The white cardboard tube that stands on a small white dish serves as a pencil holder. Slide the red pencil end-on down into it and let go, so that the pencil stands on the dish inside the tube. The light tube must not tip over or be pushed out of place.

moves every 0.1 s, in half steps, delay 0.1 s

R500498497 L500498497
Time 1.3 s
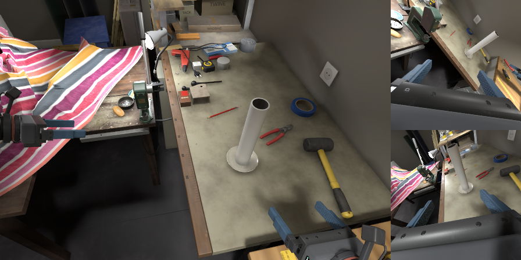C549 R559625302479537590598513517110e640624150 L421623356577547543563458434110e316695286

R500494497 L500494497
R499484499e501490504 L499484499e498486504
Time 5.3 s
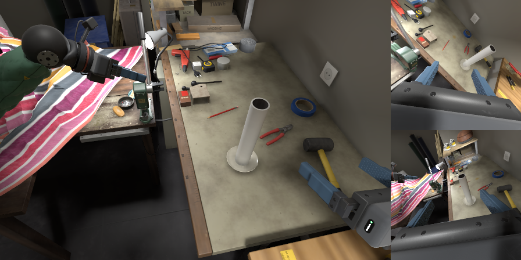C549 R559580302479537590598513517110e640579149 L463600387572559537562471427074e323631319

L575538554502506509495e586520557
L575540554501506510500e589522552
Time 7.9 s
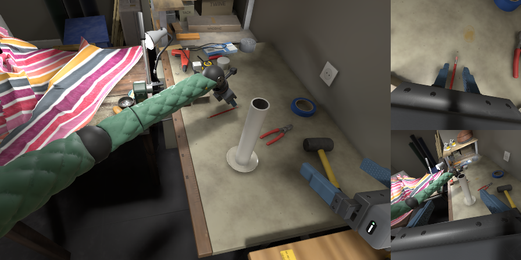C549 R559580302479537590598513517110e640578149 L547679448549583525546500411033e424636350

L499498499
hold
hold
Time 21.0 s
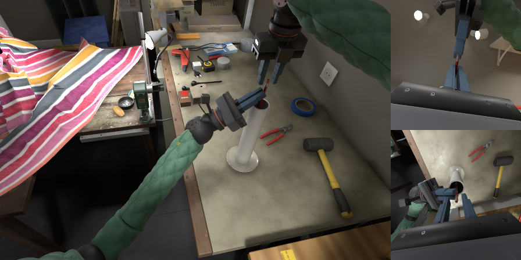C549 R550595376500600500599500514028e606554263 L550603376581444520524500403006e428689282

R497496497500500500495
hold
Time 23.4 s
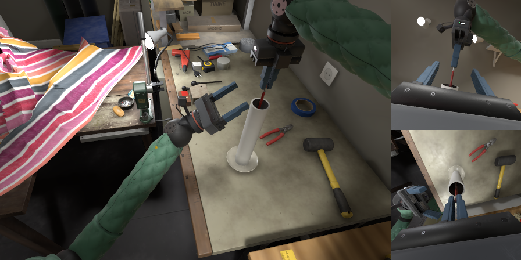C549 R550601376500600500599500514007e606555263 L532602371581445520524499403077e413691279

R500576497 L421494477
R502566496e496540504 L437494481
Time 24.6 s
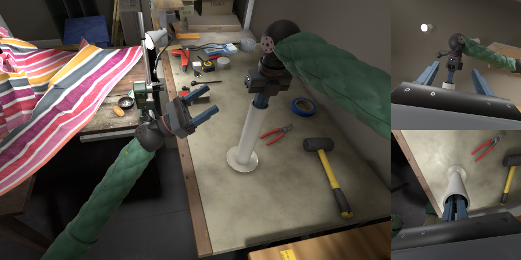C549 R550620376500600500599500514007e607565263 L513601367581444520524499403077e397693272

R503496495 L503498497
hold
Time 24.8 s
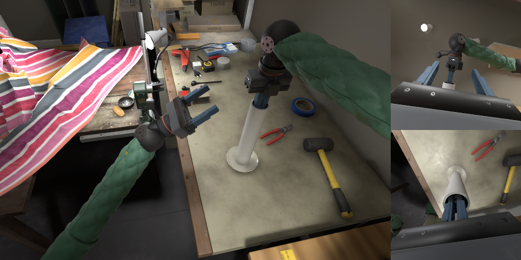C549 R550620376500600500599500514007e607565263 L513601367581444520524499403077e397693272

L502498496
hold
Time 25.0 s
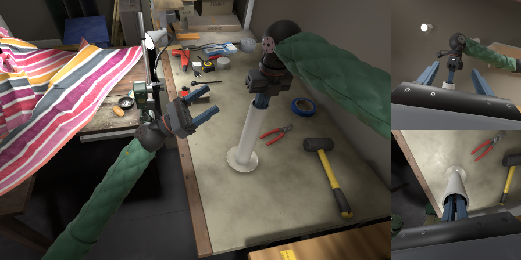C549 R551620376500600500599500514007e607565262 L514601367581444520524499403077e397693272

hold
hold
R500500497
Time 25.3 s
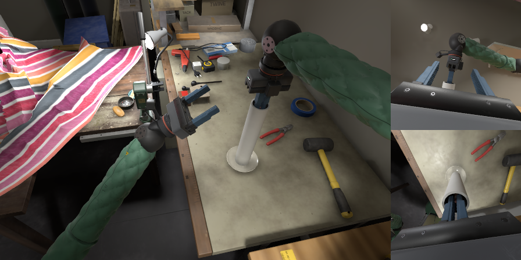C549 R551620376500600500599500514007e607565262 L514601367581444520524499403077e397693272

R500504497
R499508496
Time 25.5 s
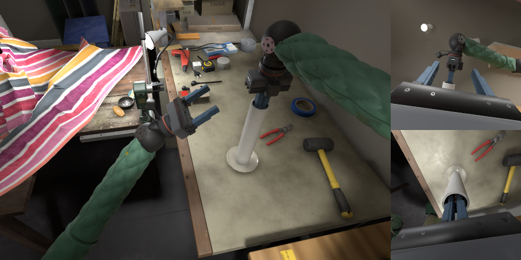C549 R551621376500600500599500514007e607566262 L514601367581444520524499403077e397693272

R502508496
R502508496
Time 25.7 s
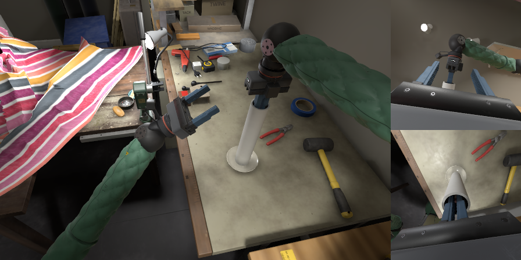C549 R550622376500600500599500514007e607566262 L514601367581444520524499403077e397693272

R500508497
R500508497
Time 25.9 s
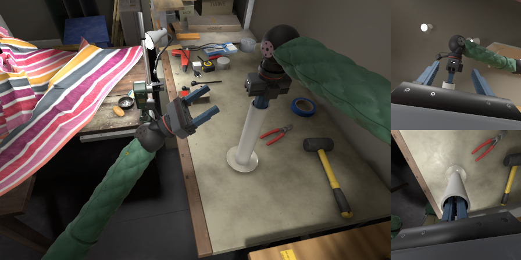C549 R551623376500600500599500514007e607567262 L514601367581444520524499403077e397693272

R500506497
R500508497
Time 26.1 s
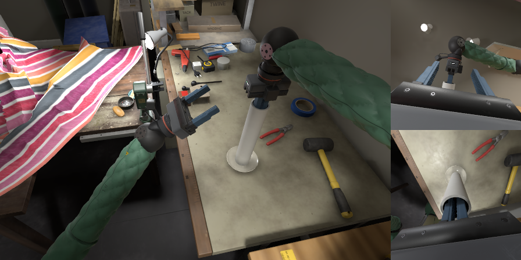C549 R551624376500600500599500514007e607568262 L514601367581444520524499403077e397693272

R500508497
R500508497
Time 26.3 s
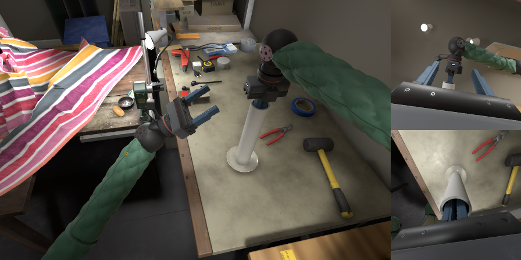C549 R551626376500600500599500514007e607568262 L514601367581444520524499403077e397693272

R500508497
R500508497
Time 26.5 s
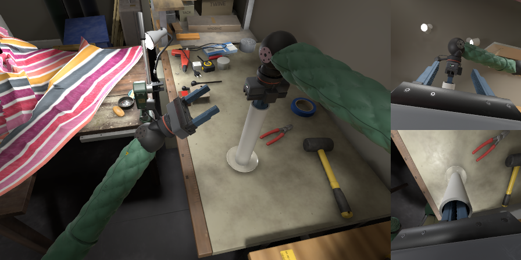C549 R551627376500600500599500514007e607569262 L514601367581444520524499403077e397693272

R502508496
R500508494
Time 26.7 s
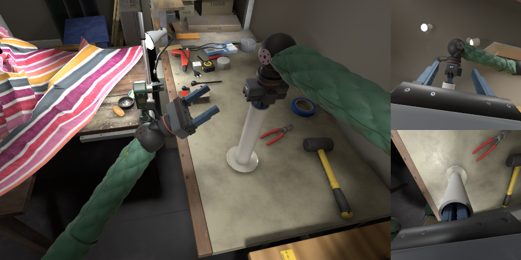C549 R551628376500600500599500514007e607570262 L514601367581444520524499403077e397693272

R499508496
R500508497
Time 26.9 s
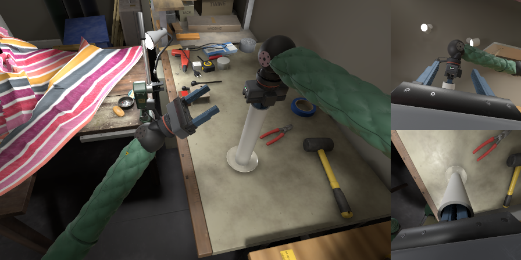C549 R551629375500600500599500514007e607570262 L514601367581444520524499403077e397693272

R500508497
R500506497
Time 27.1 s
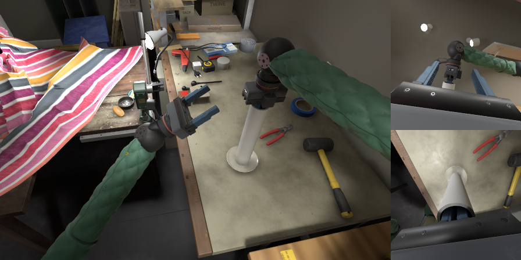C549 R551631376500600500599500514007e607571262 L514601367581444520524499403077e397693272

R500506497
R500508497
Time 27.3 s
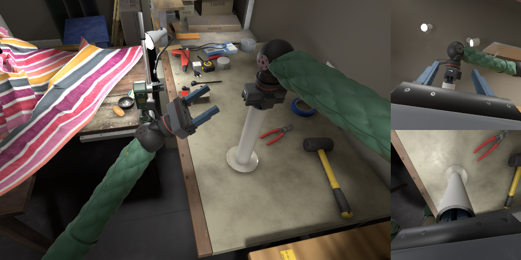C549 R550632376500600500599500514007e607572262 L514601367581444520524499403077e397693272

R500508497
hold
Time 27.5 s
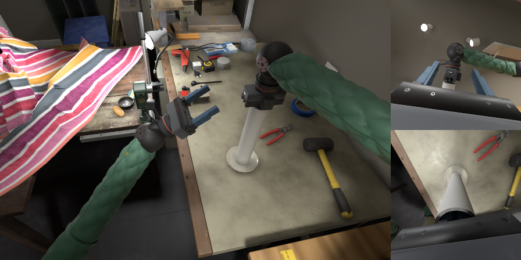C549 R550633376500600500599500514007e607573262 L514601367581444520524499403077e397693272

hold
hold
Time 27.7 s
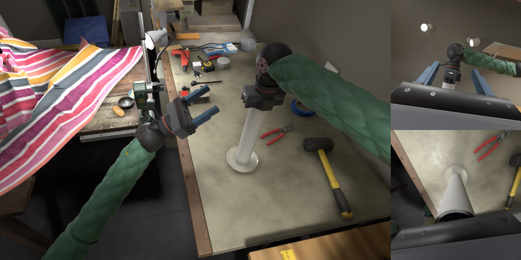C549 R550633376500600500599500514007e607573262 L514601367581444520524499403077e397693272

R502496496500500500506
hold
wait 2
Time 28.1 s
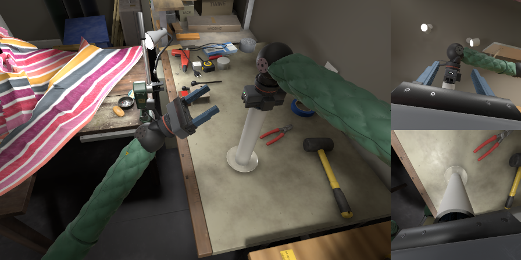C549 R551633375500600499599500514011e607573262 L514601367581444520524499403077e397693272

R500498497503500500494
R500498497503500500494
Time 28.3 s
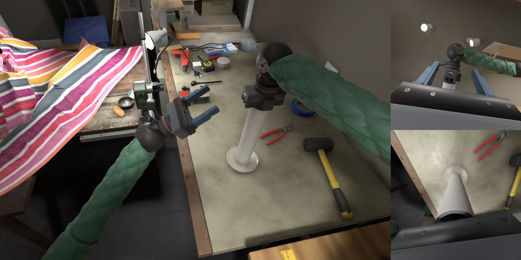C549 R551633375500600499599500514011e607573262 L514601367581444520524499403077e397693272

R500498497500500500494
R500498497500500500495
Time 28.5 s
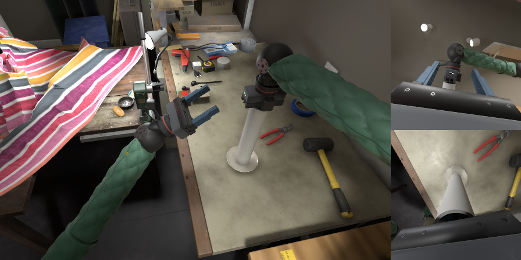C549 R551633375500600500599500514001e607573262 L514601367581444520524499403077e397693272

R500488497
R500474497500500500500
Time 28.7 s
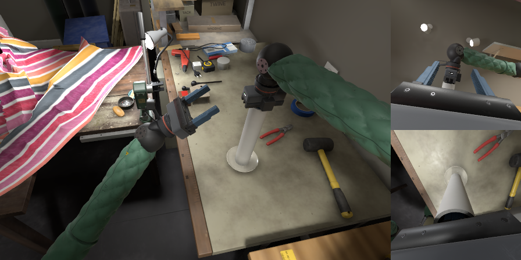C549 R551634376500600500599500514000e607573262 L514601367581444520524499403077e397693272

R500454497
R500434497e495468507
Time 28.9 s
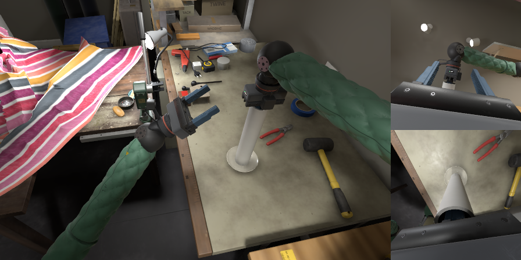C549 R551631376500600500599500514000e607572262 L514601367581444520524499403077e397693272

R500418497
R499410496
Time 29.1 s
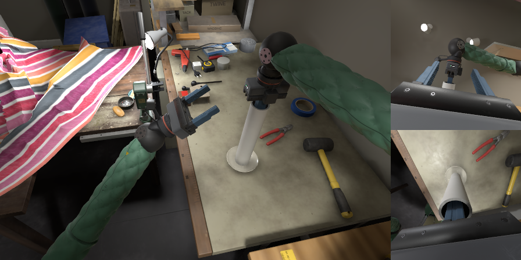C549 R551625376500600500599500514000e607568262 L514601367581444520524499403077e397693272

R500410492
R504414486
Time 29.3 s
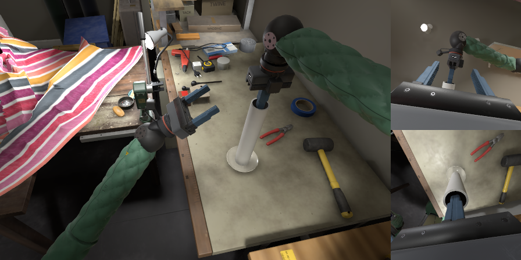C549 R551618376500600500599500514000e607563262 L514601367581444520524499403077e397693272

R507428478507500502528e515472481
R509446471521500505500 Le509500508
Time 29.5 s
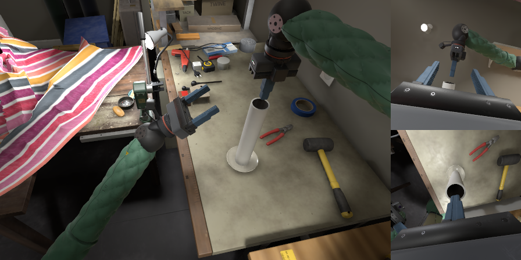C549 R551608375500600500599500514000e608559261 L514601367581444520524499403077e397693272

R510460464528500507540
R511470458531500507540
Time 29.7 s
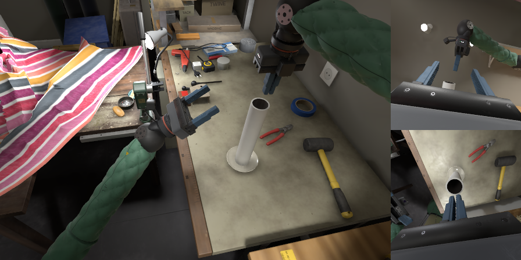C549 R552600372499600508599500514015e612556256 L514601367581444520524499403077e397693273

R511478450532500509540 L502498496
R513480443531500510500
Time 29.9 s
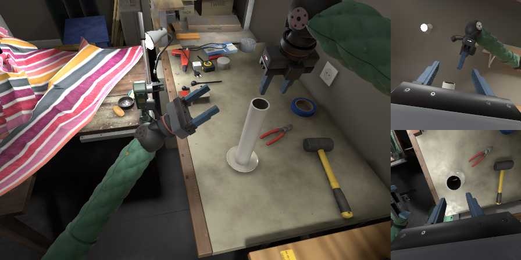C549 R552597368497599516599501514047e618557248 L514601367581444520524500403077e397693272

R513482440526500509500
R513488443521500505500
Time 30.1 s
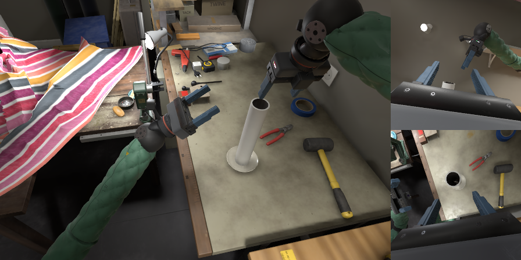C549 R554594361493595531599503514076e625560239 L514601367581445520524500403077e397693272

R510492451513500502500
R508494464 L497498500
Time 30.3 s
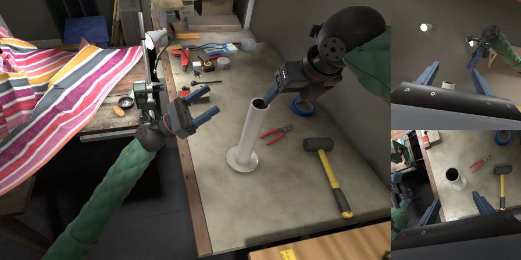C549 R556593355491592539599504515076e629562230 L514601367581445520524500403077e397693272

R503496479501500501500
R499498490
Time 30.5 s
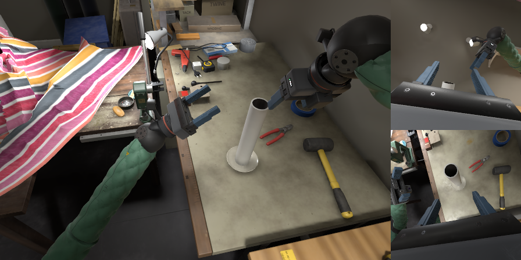C549 R557593351491591541599503515076e631563225 L514601367581445520524500403077e397693272

R499498493
hold
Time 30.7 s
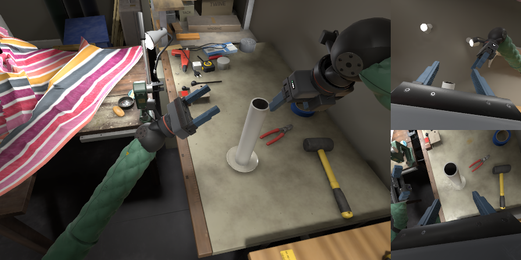C549 R557593350490590542599504515076e632563224 L514601367581445520524500403077e397693272

hold
hold
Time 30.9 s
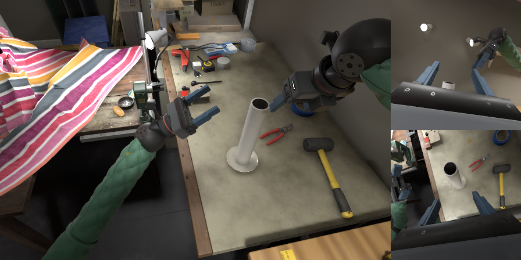C549 R557593349490591541599504515076e632563224 L514601367581445520524499403077e397693272

L499496499
hold
R496498501 L499498499
R493498501
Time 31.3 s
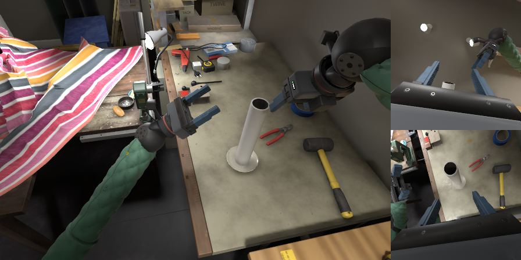C549 R557593349490591541599504515076e632563224 L514601367581445520524500403077e397693272

hold
hold
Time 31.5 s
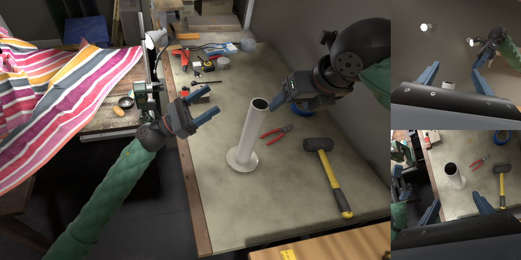C549 R557593350490591541599504515076e632563224 L514601367581445520524499403077e397693272

hold
hold
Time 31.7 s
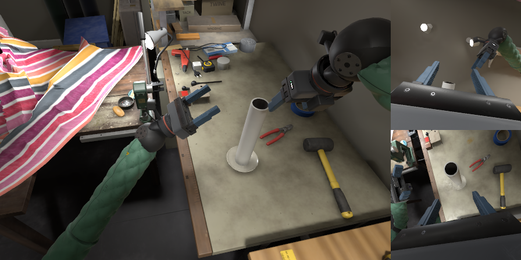C549 R556593350490591541599504515076e632563224 L514601367581445520524499403077e397693272

hold
hold
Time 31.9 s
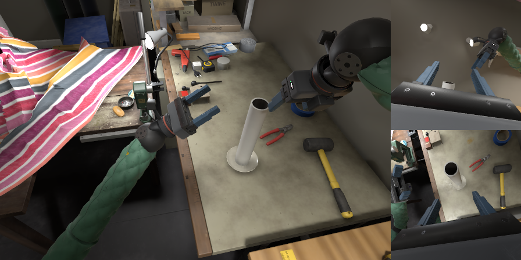C549 R556593350490591541599504515076e632563224 L514601367581445520524499403077e397693272

hold
hold
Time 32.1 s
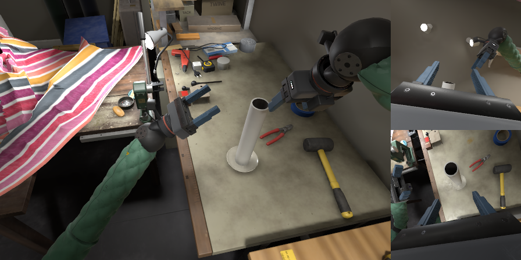C549 R556593350490591541599504515076e632563224 L514601367581445520524500403077e397693272

hold
hold
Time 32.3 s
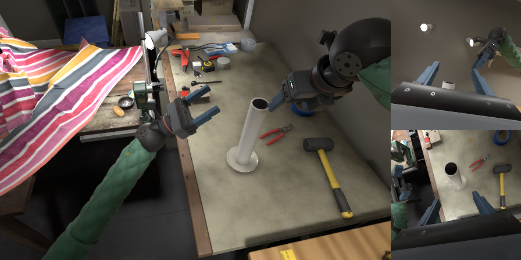C549 R556593350490591541599504515076e632563224 L514601367581445520524499403077e397693272

done
